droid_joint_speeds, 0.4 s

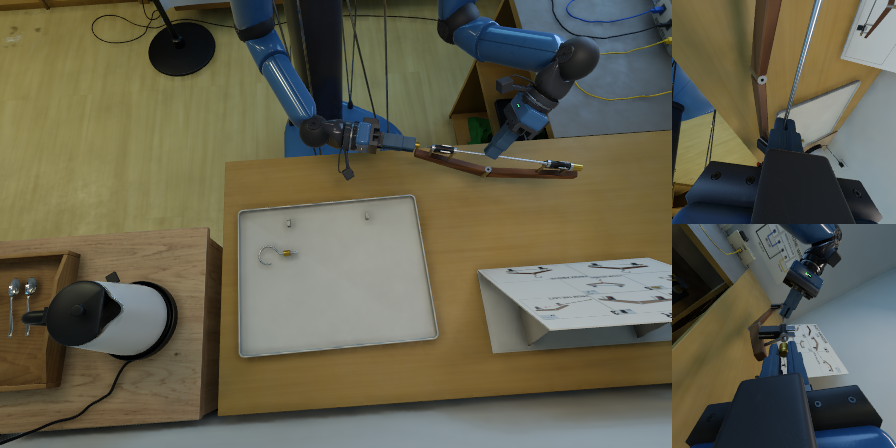R joints 4 -27 116 91 -52 -164, 413 -65 145, 68 74 0, 23 -21 95, 13. L joints -2 18 106 37 -110 61, 534 77 155, 10 -57 -82, 65 -58 49, 4. Torso joints 666. Base. Camera 699 -437 897, -27 16 -95, 54 84 -2

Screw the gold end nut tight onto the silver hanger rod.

[-0.11, 0.05, -0.02, -0.02, 0.11, 0.03, 1.00, 0.00, 0.00, 0.00, 0.00, 0.00, 0.00, 1.00, 0.000, 0.000, 0.000, 0.000]
